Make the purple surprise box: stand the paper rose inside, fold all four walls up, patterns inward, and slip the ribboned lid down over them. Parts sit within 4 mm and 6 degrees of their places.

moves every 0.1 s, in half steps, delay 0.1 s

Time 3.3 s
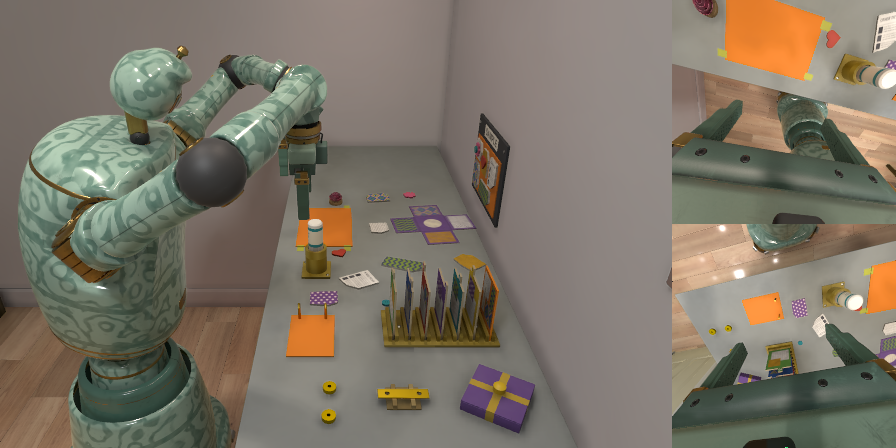C529 R483614479500600500500500600110e456570413 L465630565500600500501500400110e426582625

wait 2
B503502502
B506504504
R501500502 L501500502 B508505506
B510506508
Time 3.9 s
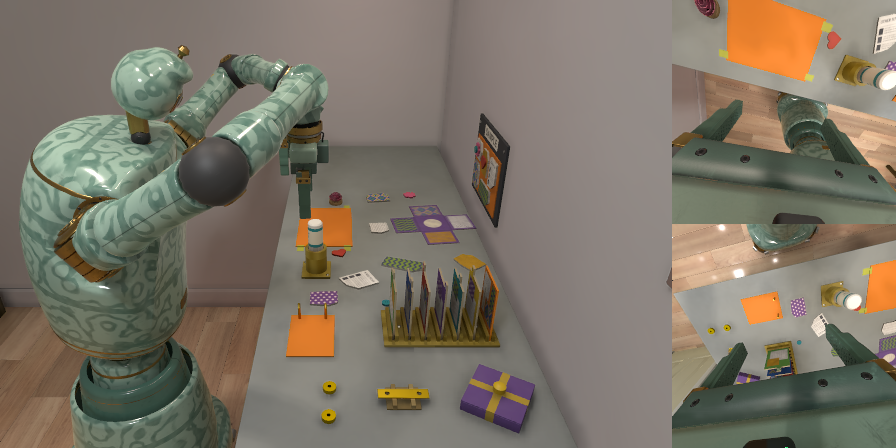C529 R485614481500600500499500600110e459570415 L466630567500600500502500400110e427582627

B513508509
B515510511
B517511512
B519512514
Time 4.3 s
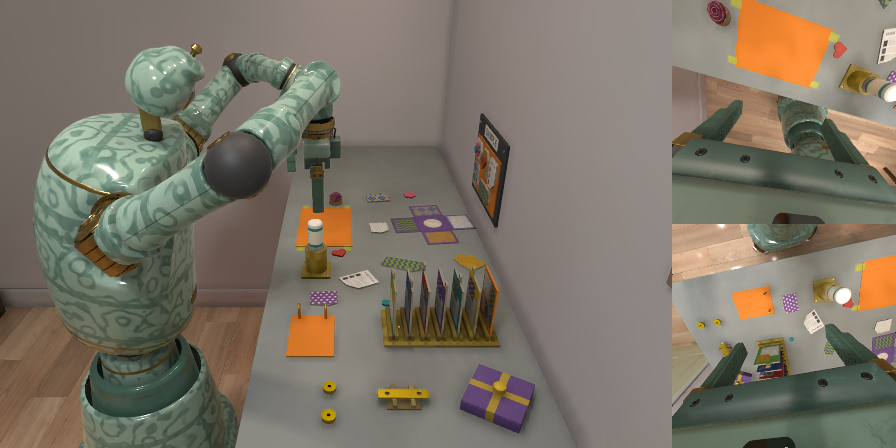C529 R491614488500600500496500600110e468570423 L470630574500600500505500400110e429582633

B521513515
B522514515
B522515516
B523515517
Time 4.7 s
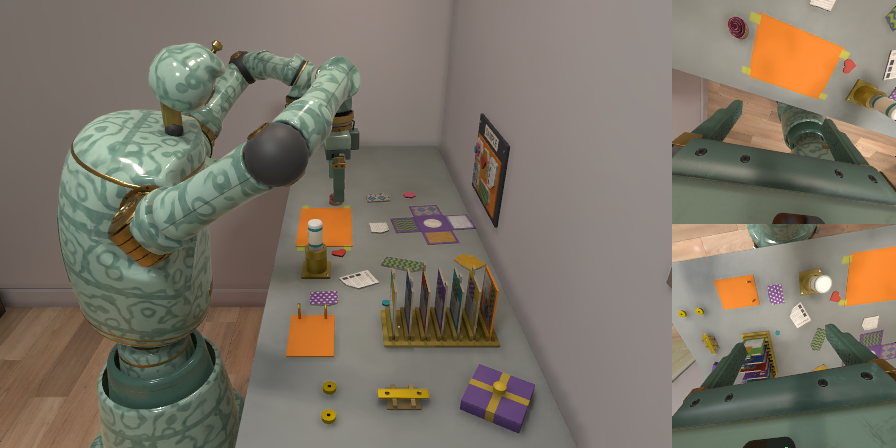C529 R501614500500600500491500600110e481570434 L476630584500600500510500400110e432582642

B524515517
B524515517
B523515517
B522515517
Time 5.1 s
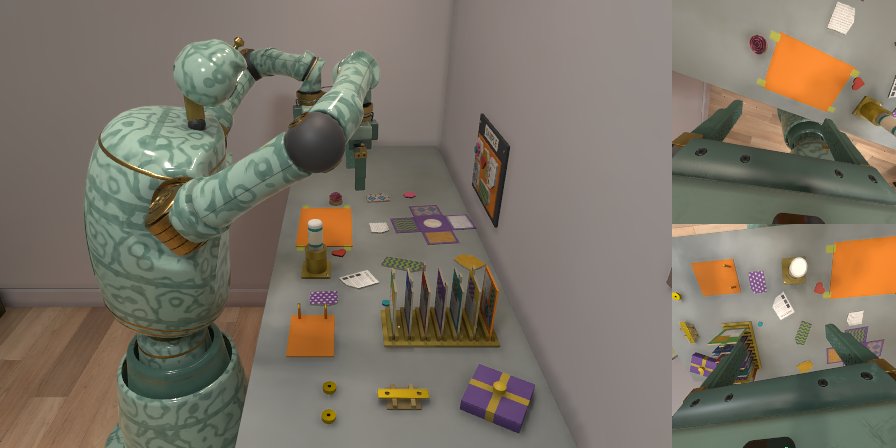C529 R511615514500600500486500599110e494570447 L482630597500600500515500401110e435582652

B522515516
B521514515
B519512514
B518511513
